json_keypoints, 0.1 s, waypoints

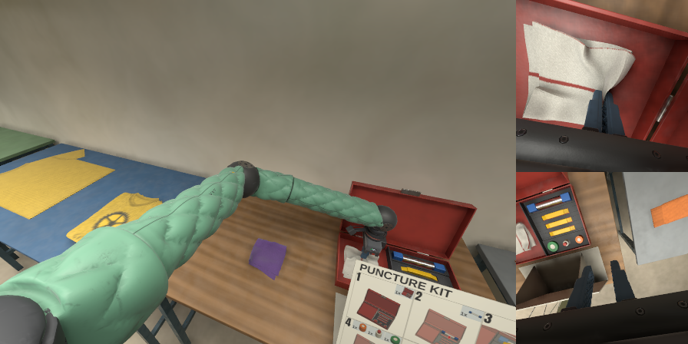R 627 -562 357, 0 0 -100, -4 -100 0, 26. L 740 -199 29, 0 0 -100, 100 -1 0, 3. Base. Camera 140 27 758, 77 29 -56, 35 -94 0
{"right": {"points": [626.8, -561.5, 476.6, 627.7, -538.5, 356.5, 625.7, -584.7, 356.6]}, "left": {"points": [739.3, -199.3, 149.1, 751.2, -199.1, 29.1, 728.0, -198.9, 29.0]}, "base": [0.0, 0.0, 0.000]}

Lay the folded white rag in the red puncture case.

{"right": {"points": [627.1, -561.9, 476.2, 628.0, -538.9, 356.2, 626.1, -585.0, 356.2]}, "left": {"points": [739.4, -199.5, 149.1, 762.8, -199.2, 29.1, 716.5, -199.0, 29.0]}, "base": [0.0, 0.0, 0.001]}
